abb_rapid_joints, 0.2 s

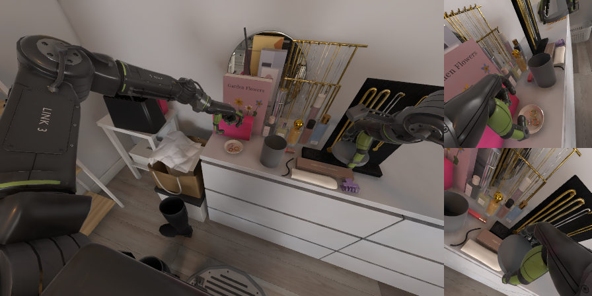R joints 90 54 -78 112 -117 81 -123, 518 -214 174, 0 0 -100, 100 1 0, 82, tips 16 -1 125, 21 96 126, 3 97 125, -13 91 122, -27 91 109. L joints 116 37 -142 80 3 34 110, 571 156 111, -3 -30 -95, -60 77 -22, 29, tips 16 -16 107, 16 -77 108, 6 -44 74, -10 -40 66, -21 -39 60. Torso joints 328. Camera 99 26 518, 66 23 -72, 33 -94 0
T_ROB_R: MoveAbsJ [90.0,53.7,-77.7,111.6,-116.6,81.1,-122.7], vmax, fine, tool0;
T_ROB_R: g_MoveTo 81.9;
T_ROB_R: Set_thumb [16.0,-0.6,124.7];
T_ROB_R: Set_index [20.5,95.8,125.6];
T_ROB_R: Set_middle [3.5,96.8,125.4];
T_ROB_R: Set_ring [-13.0,91.0,121.5];
T_ROB_R: Set_little [-26.9,90.9,108.6];
T_ROB_L: MoveAbsJ [115.7,36.9,-142.5,80.0,3.1,33.8,109.7], vmax, fine, tool0;
T_ROB_L: g_MoveTo 29.1;
T_ROB_L: Set_thumb [16.1,-16.4,107.2];
T_ROB_L: Set_index [16.0,-77.4,107.8];
T_ROB_L: Set_middle [6.1,-43.6,74.0];
T_ROB_L: Set_ring [-9.9,-40.2,66.2];
T_ROB_L: Set_little [-21.3,-38.9,59.7];
Set_torso [328.5];

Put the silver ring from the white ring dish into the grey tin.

T_ROB_R: g_MoveTo 67.1;
T_ROB_R: Set_thumb [16.1,46.4,118.8];
T_ROB_R: Set_index [19.9,69.0,125.5];
T_ROB_R: Set_middle [4.0,80.5,124.9];
T_ROB_R: Set_ring [-12.1,84.0,121.5];
T_ROB_R: Set_little [-27.1,92.6,108.5];
T_ROB_L: MoveAbsJ [113.0,35.1,-139.0,75.3,-6.9,38.1,111.0], vmax, fine, tool0;
T_ROB_L: g_MoveTo 29.3;
T_ROB_L: Set_thumb [16.1,-16.2,107.3];
T_ROB_L: Set_index [16.0,-77.4,107.7];
T_ROB_L: Set_middle [6.1,-43.6,74.1];
T_ROB_L: Set_little [-21.0,-39.0,59.8];
